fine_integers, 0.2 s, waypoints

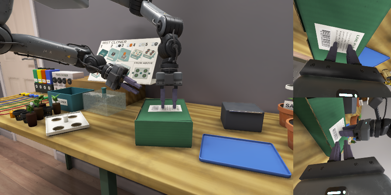R 324 -102 160, 84 -28 -46, 47 -3 88, 14. L 446 -136 104, -1 -17 -99, 100 -6 0, 32. Base. Camera 396 -775 294, -5 97 -24, 100 5 -2
32398,-10156,15996,16438,13431,6956,1434,44635,-13608,10402,22010,20700,-1846,3179,0,0,0

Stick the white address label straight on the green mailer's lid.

29902,-9288,18659,16436,13423,6954,5434,42849,-13459,10786,21991,20689,-1874,3180,-6,3,2
